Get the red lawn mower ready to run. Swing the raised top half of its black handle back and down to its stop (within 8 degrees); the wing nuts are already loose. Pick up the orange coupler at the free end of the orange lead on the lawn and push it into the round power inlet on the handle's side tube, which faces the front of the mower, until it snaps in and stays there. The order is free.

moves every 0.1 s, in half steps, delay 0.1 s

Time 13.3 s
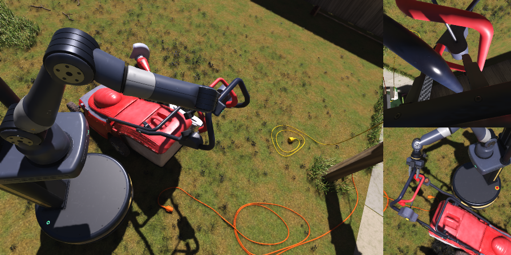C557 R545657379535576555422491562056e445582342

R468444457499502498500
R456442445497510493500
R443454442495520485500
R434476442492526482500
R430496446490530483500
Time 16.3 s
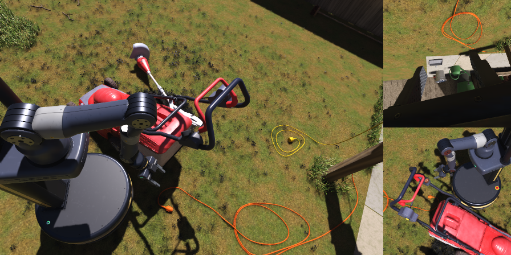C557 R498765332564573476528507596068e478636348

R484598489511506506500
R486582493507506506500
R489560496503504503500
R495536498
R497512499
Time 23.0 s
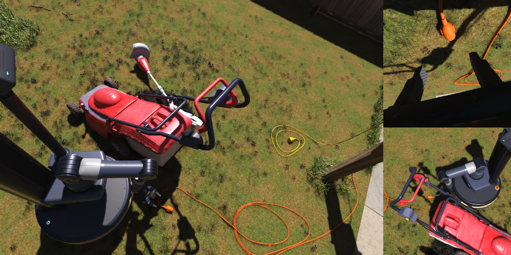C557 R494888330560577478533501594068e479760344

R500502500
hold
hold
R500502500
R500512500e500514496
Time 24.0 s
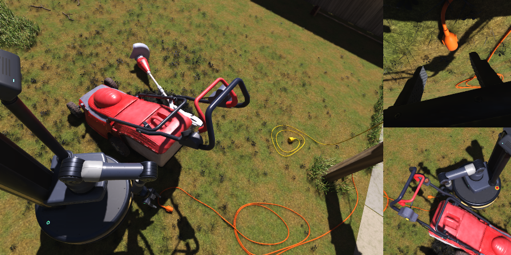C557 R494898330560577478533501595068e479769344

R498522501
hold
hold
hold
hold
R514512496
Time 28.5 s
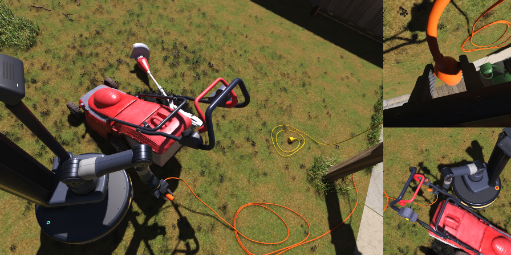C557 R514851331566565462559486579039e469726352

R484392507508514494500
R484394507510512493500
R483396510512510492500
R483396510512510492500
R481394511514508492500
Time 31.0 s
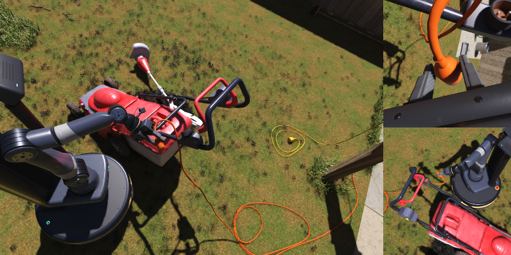C557 R494709364577560480563422507039e377677332

R502404548525508498500
R503410545523508498500
R505420541520508500500
R516444530515508500500
R522466519511504500500
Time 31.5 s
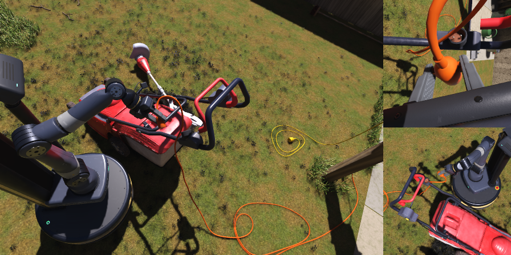C557 R495685376575564487563424486039e387676337

R515482509
R504492500501500497500
R501498497
hold
hold
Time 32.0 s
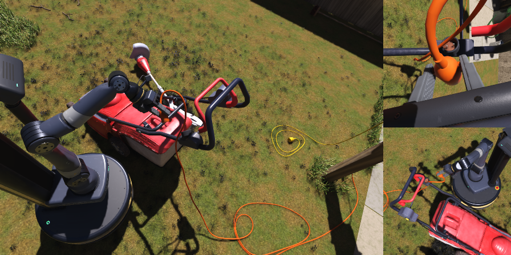C557 R498682378575565488563424483039e389676339

hold
hold
hold
hold
hold
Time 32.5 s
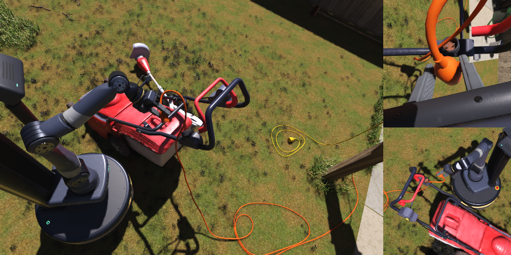C557 R498682378575565488563424483039e389676339

hold
hold
hold
hold
hold
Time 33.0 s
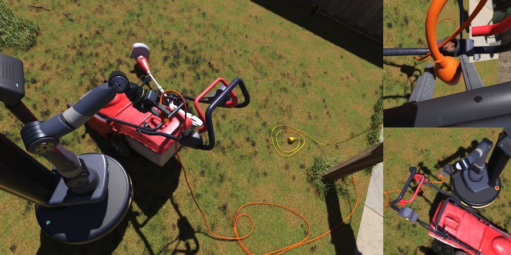C557 R498682378575565488563424483039e389676339

hold
hold
R511504504
R524512509501502497500
R540524515
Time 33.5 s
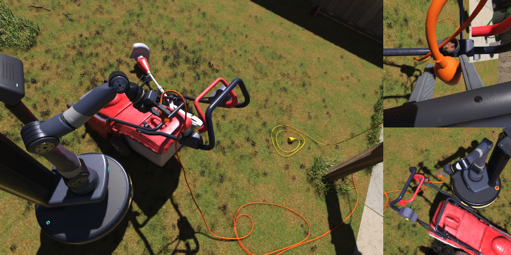C557 R499683379575565488562424482039e391676340

R550530519503500497500
R557536520503500497500
R557536520
R552534514501502497500
R546532506
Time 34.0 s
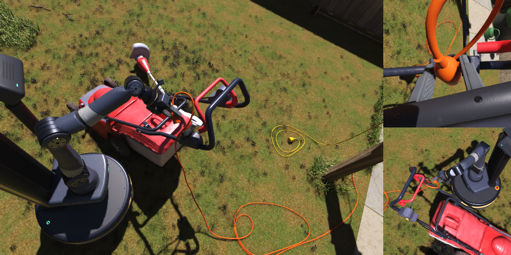C557 R514693384576563488561423481039e401677346

R532524494501500497500
R518514486
R506506489
R502502495
hold
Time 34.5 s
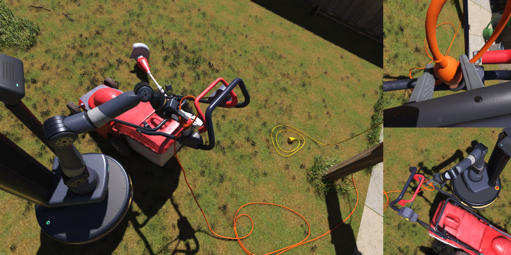C557 R520697383577562488560422480039e403677347

hold
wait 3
R492494493
R488490488
R487488480
R488488477
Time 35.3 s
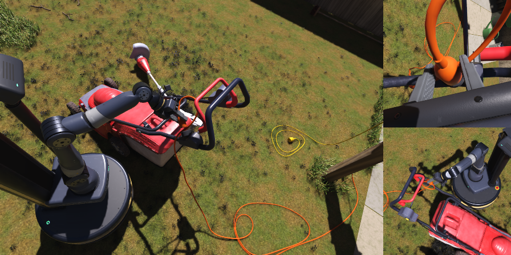C557 R518696381577562489560422480039e400677345

R491492475
R497498477
R502502484
R507508490
R513512499
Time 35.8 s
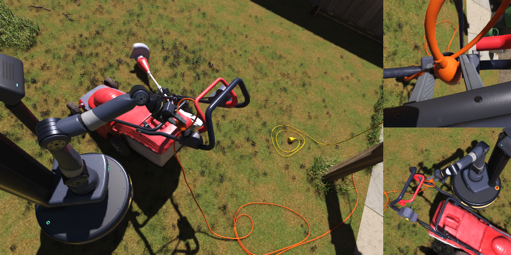C557 R517696376577562489560422480039e398676344

R514514507
R515516513
R515514513
R514512511
R513512510
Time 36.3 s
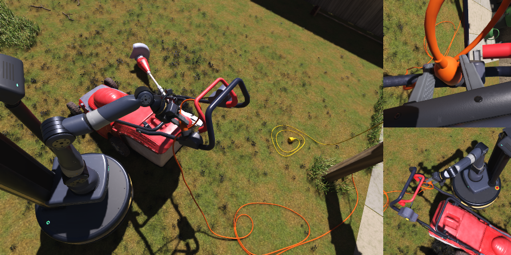C557 R521700379577563488560422480039e402677346

R510508507
R503502503
R499496498
R495494494
R494494492
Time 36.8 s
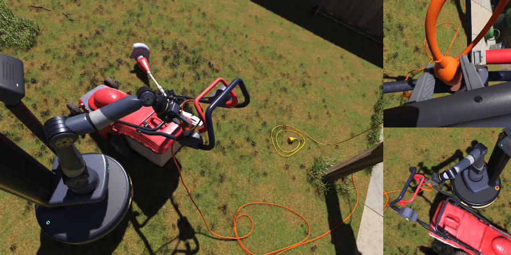C557 R522701380577563488560422480039e403677346

R495494494
hold
hold
hold
hold
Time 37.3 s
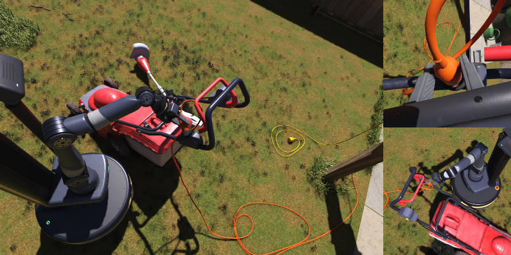C557 R521700379577563488560422480039e402677346

hold
hold
hold
R503502492501502502500
R505504487
hold
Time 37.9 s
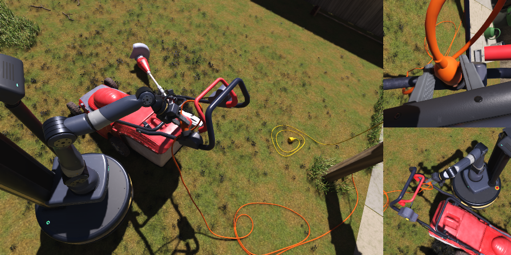C557 R522701378576563488561423480039e403677346

hold
hold
R510514474499498498500
R518524452
R511514471
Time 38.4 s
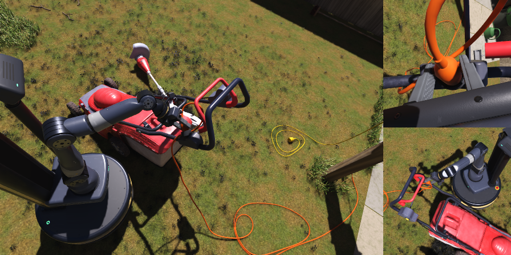C557 R523702375578562490560422480039e402677345

R504510489
R498508505
hold
R497508503
hold
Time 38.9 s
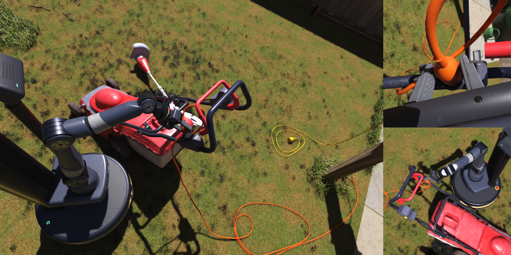C557 R524702373578562489560422480039e402677345

hold
hold
hold
hold
hold
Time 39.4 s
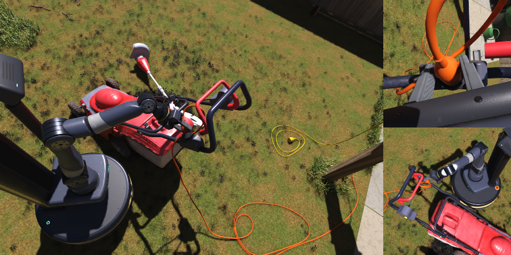C557 R524702373578562489559422480039e402677345

hold
R498504505
R499502507
R499500507
hold
hold
R500498500500500500500
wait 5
R499498498
hold
R499500498500500500515
hold
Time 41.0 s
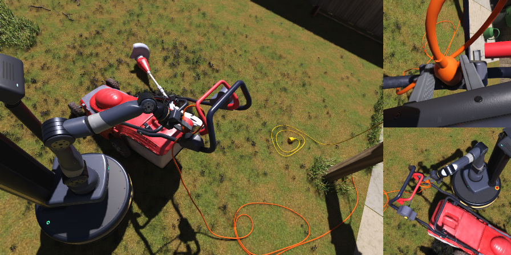C557 R524702373577562489560422480039e402677345

hold
hold
R496498500500500500526
R483490506498500501500
R465480509
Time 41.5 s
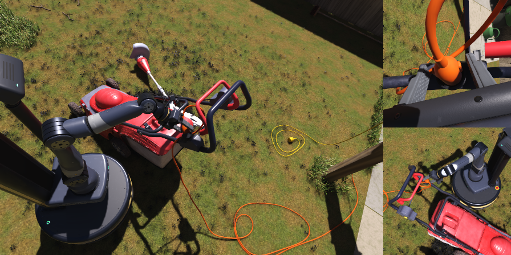C557 R524702373577562489560422480063e402677345

R442468506498500501500
R424464497
R409470488
R406482481
R405488479
